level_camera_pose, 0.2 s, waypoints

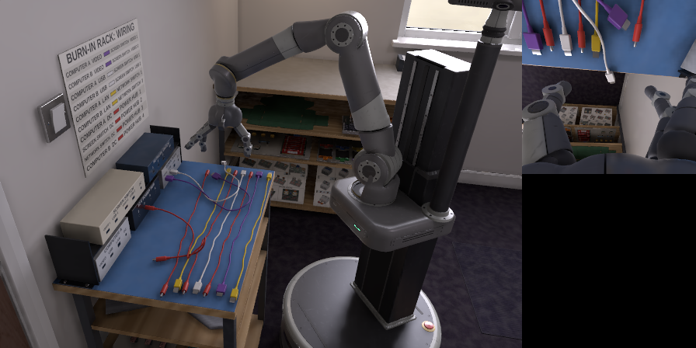R -107 699 1298, -3 100 5, -99 -3 12, 132, tips 0 -79 176, 30 124 157, 0 76 178, -30 121 160. Base. Camera 756, 1 52 85, 100 -3 0
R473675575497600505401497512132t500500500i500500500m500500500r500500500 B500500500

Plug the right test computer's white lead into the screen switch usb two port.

R474676574490599513401490503104t500510500i500501499m500480500r500504496
